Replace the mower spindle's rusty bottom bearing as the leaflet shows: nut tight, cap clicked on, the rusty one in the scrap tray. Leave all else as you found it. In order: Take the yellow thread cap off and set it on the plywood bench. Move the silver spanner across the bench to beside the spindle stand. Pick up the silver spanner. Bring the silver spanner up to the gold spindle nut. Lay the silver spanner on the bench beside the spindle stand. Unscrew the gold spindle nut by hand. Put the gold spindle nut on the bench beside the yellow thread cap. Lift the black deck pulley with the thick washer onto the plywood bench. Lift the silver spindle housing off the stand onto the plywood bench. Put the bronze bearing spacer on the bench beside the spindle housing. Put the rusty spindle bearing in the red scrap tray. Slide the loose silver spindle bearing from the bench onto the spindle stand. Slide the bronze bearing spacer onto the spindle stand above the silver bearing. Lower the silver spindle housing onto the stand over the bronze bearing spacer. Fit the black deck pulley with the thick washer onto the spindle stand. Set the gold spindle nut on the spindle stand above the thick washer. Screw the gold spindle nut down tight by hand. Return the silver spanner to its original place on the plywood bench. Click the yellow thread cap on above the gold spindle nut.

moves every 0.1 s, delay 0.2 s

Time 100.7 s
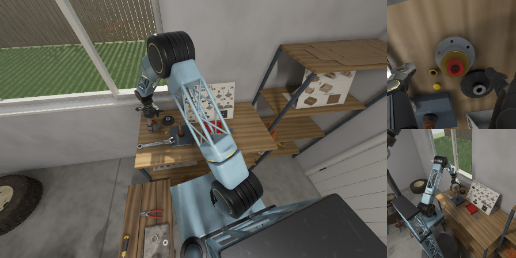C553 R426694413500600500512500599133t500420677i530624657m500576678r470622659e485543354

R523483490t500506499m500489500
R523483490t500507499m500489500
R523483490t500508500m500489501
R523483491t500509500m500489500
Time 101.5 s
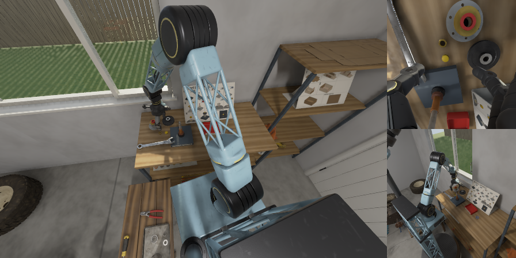C553 R444680405500600500512500599089t500437676i530625657m500549678r470622659e499528343

R523483491t500510500m500489500
R523483490t500509500m500495500
R523483491t500510500m500496500
R522483491t500511500
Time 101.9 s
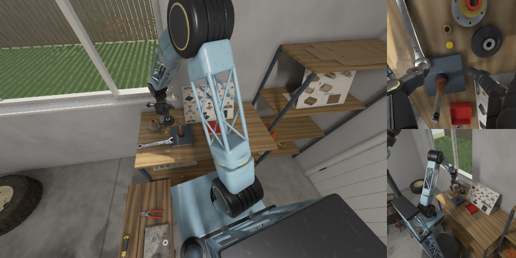C553 R453674401500600500512500599068t500446676i530625657m500537678r470622659e504522338

R522483490t500512500
R523483490t500502500m500495499
R523483490t500510498i500497502m500482495r500499500
R522483491t500502500i500500499m500501500r500503497
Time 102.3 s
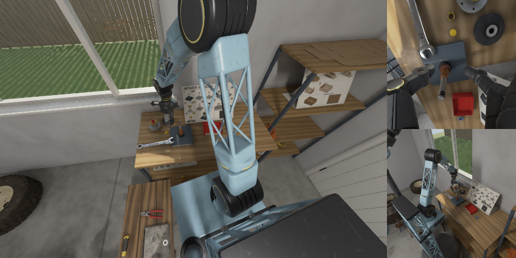C553 R463666397500600500512500599052t500459676i530625657m500533678r470622659e513515329

R521484492t500505500i500501499
R518486492r500503497
R515489494r500503497
R511492495r500503497
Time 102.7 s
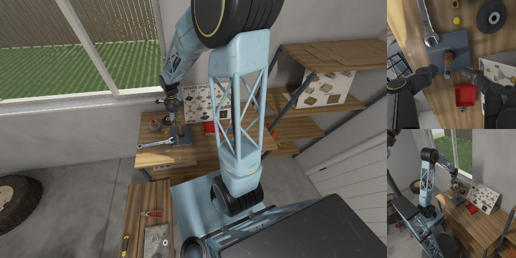C553 R472660393500600500512500599045t500463676i530624657m500531678r470621661e519511322

R508494497r500503497
R505497499r500503497
R502499500r500503497
Rr500503497
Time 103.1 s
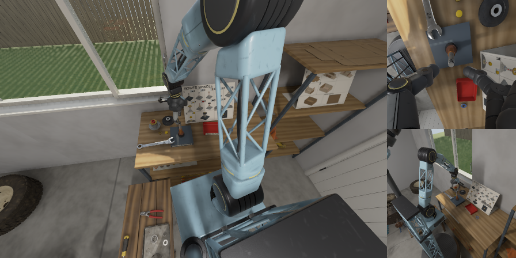C553 R476656391500600500512500599046t500464676i530625657m500533678r470618663e521509318

hold
R500501500r500505496
R500510500
R499520500
R499528500r500505496
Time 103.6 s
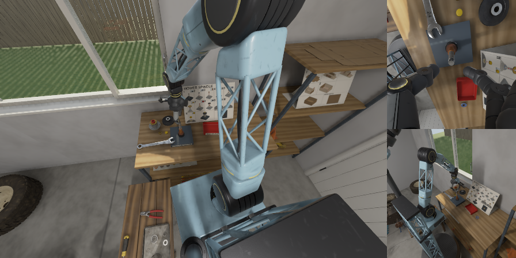C553 R476657391500600500512500599046t500464676i530625657m500533678r470617664e520510319

R500532500r500505496
R501533499
R500534500
R500533500
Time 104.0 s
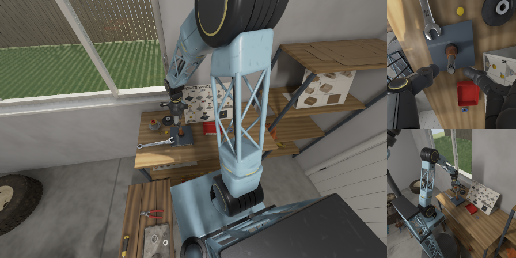C553 R476667391500600500512500599046t500464676i530625657m500533678r470622659e518512325

R500533500
R500530500
R500527499e493513519
R500520499
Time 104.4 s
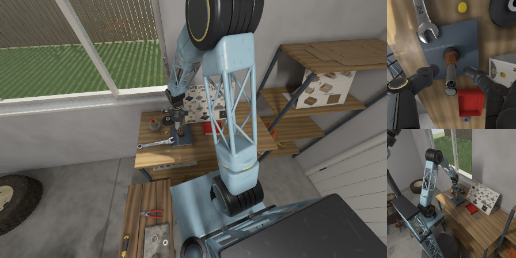C553 R476681391501600499512500599046t500464676i530625657m500533678r470625657e513518335

R501513499
R500506500
hold
hold
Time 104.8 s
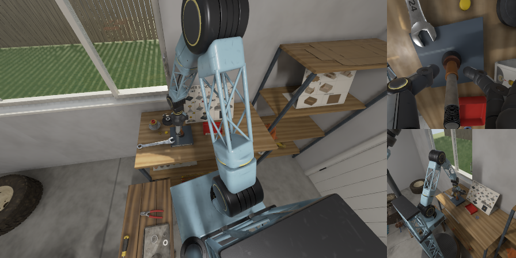C553 R476690391501600500512500599046t500464676i530625657m500533678r470625657e510522341

hold
Rt500503500m500497500
Rt500505500m500495500
hold
Rt500505500m500495500
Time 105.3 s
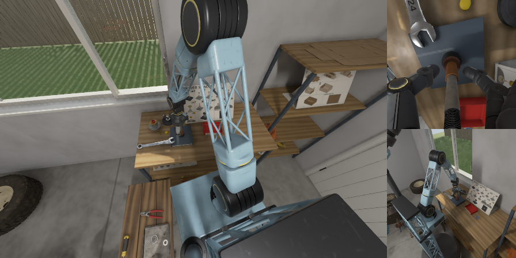C553 R476690391500600500512500599042t500466676i530625657m500531678r470625657e510522341

Rt500504500m500495500
Rt500504500m500495500
Rt500504500m500495500
Rt500504500m500495500
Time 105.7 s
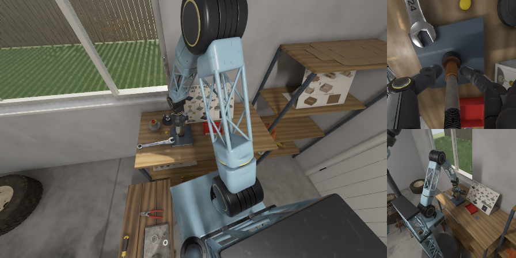C553 R476690391500600500512500599032t500471676i530625657m500526678r470625657e510522341

Rt500504500m500495500
Rt500504500m500495500
Rt500504500m500499500
Rt500504500m500501500
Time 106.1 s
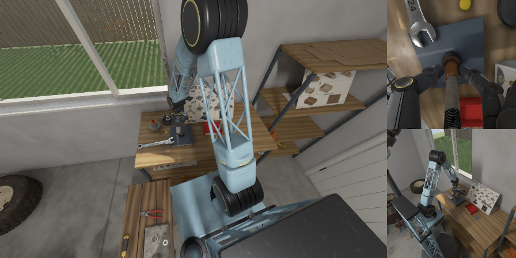C553 R476690391500600500512500599023t500475676i530625657m500521678r470625657e510522341

Rt500499500m500499499
Rt500502499i500498502m500492498r500498502
Rt500505498i500494505m500486496r500494505
Rt500509497i500493506m500484494r500493506
Ri500493506r500493506
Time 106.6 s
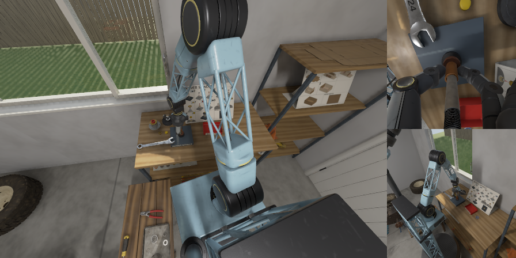C553 R476690391500600500512500599019t500477675i530623659m500520678r470623659e510522341

R500499499t500509497i500492506r500492506
R500497499i500492506r500492506
R500495500i500492506r500492506
R500488500i500492505m500485495r500492505
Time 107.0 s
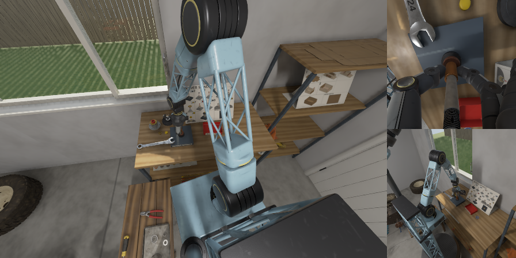C553 R476690391500600500512500599018t500478675i530615665m500519678r470615665e510522341

R500480500
R500472500i500497502r500497502
R501467500i500496502r500496502
R500465500
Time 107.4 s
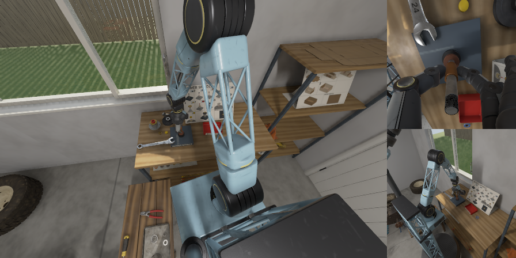C553 R476683391500600500512500599018t500478675i530606671m500519678r470606671e513519336

R500465500
R500465500i500497502r500497502
R500465500i500496502r500496502
R500465500
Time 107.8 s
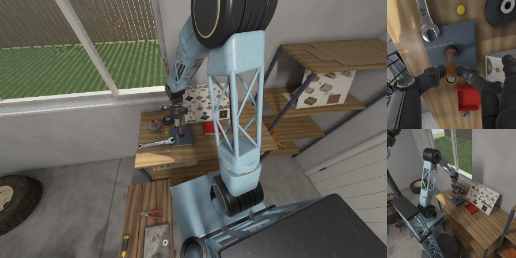C553 R476670391500600500512500599018t500478675i530602673m500519678r470602673e517514328

R500465500i500499500r500499500
R494466502i500499500r500499500
R484468505i500498501r500498501
R471482510
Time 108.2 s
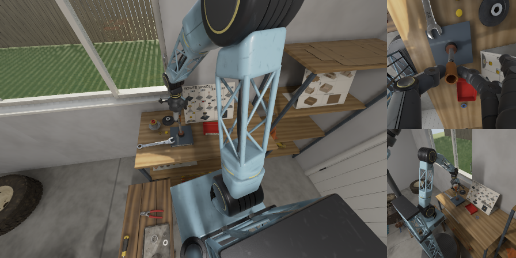C553 R475654391500600500512500599017t500478675i530598675m500519678r470599675e521509317

R460504514i500497501r500497501
R455522515
R453528515
R454528514
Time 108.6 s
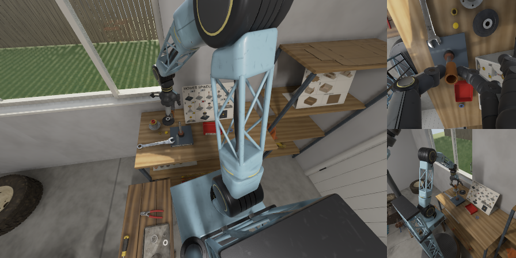C553 R461653396501600499512500599017t500478675i530595676m500519678r470595676e515512323

R454528515
R454529515
R454528515
R455528515e471529527
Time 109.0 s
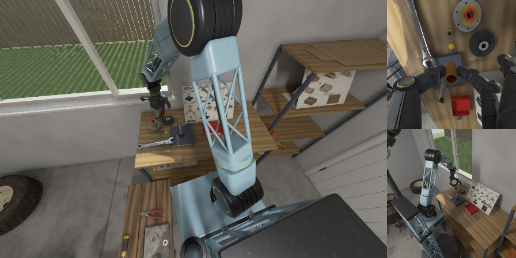C553 R442665402501600499512501599017t500478675i530595676m500519678r470595676e502522337

R455528515
R455529515
R454528514
R454528515
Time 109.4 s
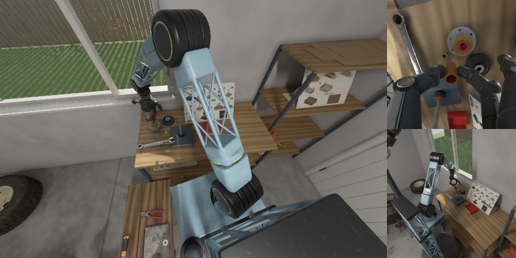C553 R425675408501600499512501599017t500478675i530595676m500519678r470595676e492532345

R455528515
R461532513
R470538510
R483540506
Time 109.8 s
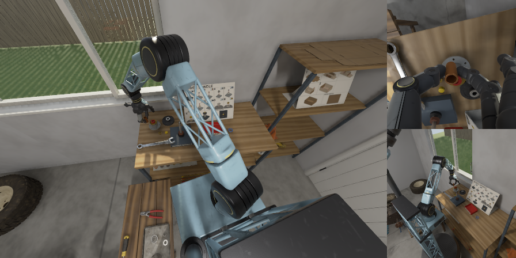C553 R407687414501600499512501599017t500478675i530595676m500519678r470595676e478547353

R493537503
R499528500
R501520500
R501511500
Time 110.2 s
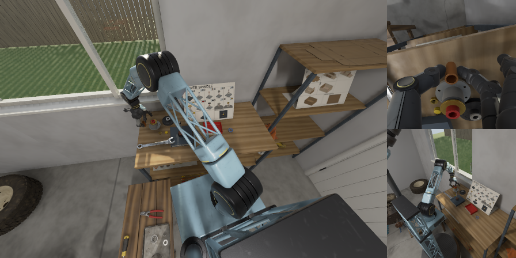C553 R400702416501600499512500599017t500478675i530595676m500519678r470595676e469560358

hold
hold
Rt500504499m500492498
R501502501t500501500m500499500
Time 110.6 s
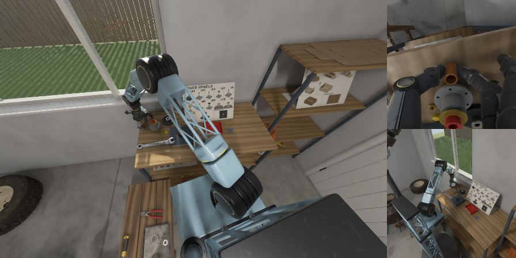C553 R400706416500600500512500599018t500478675i530595676m500519678r470595676e468563359

Rt500499500m500501500
hold
Rt500499500m500501500
R500498500t500499500m500501500
R500489500t500495500i500502499m500505500r500502499
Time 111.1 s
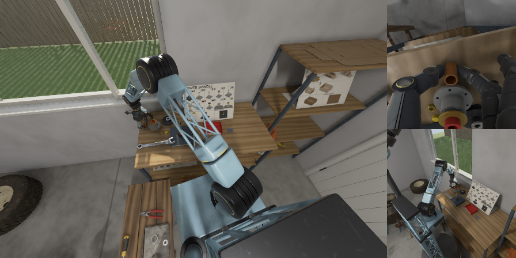C553 R400706416501600500512500599021t500476676i530595676m500520678r470595676e468563359

R501478499t500490500i500515492m500510500r500515492
R504466498t500488500i500520489m500512500r500520489
R510461497t500488500i500520488m500512500r500520488
R523464493499500496500i500516489m500509500r500516489e517473489
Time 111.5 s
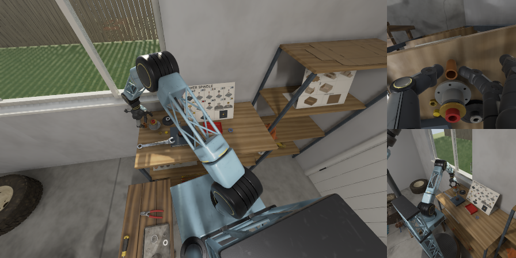C553 R401701416500600500512500599033t500470676i530602673m500527678r470602672e469560358

R536470488498500492500i500510491r500510491e515474487
R544475485498500490500i500507494r500507494e513475485
R546477484499500489500e513475484
R547478484499500489500e513476484
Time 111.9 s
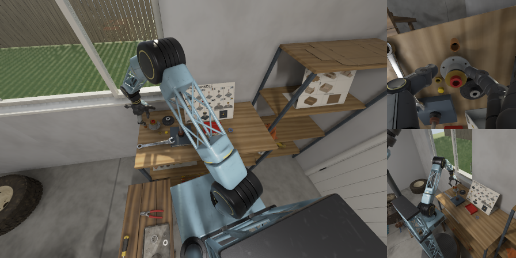C553 R411686412507600499512500599053t500461676i530621660m500537678r470621660e475549353

R548479484498500489500e512477483
R548479484498500490500
R548478484498500490500
R548478484498500489500
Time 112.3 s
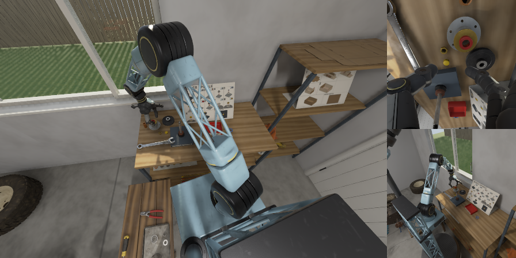C553 R434677405521598498512500599054t500460676i530624657m500538678r470624657e483536344

R548478484498500489500
R548479484498500489500
R548478484498500489500
R547479485499500489500
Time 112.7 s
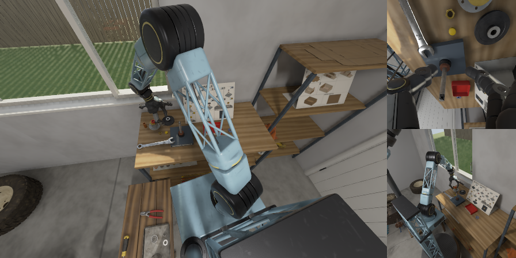C553 R454667398534594496512500599054t500460676i530624657m500538678r470624657e489527336

R543480485499500490500
R536484488499500492500
R525489492499500494500
R514495496
